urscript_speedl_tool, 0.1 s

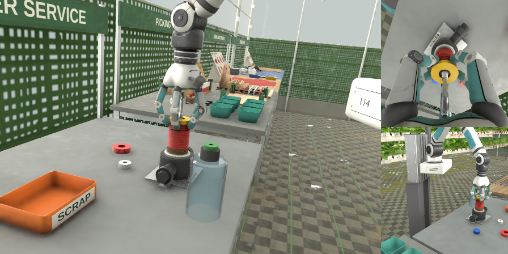R -8 201 776, 0 100 0, -84 0 54, 49, tips 0 -32 146, 31 -10 147, 19 27 146, -19 27 147, -31 -10 146. Base. Camera 353, 2 27 96, 100 -9 0

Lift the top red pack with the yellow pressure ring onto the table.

speedl(in_tool([0.008, 0.005, -0.117, 0.00, 0.00, 0.00]), a=5)
rq_move(200)
set_thumb([0.000, 0.000, 0.000])
set_index([0.000, 0.000, 0.000])
set_middle([0.000, 0.000, 0.000])
set_ring([0.000, 0.000, 0.000])
set_little([0.000, 0.000, 0.000])
set_base([0.000, 0.000, 0.00])
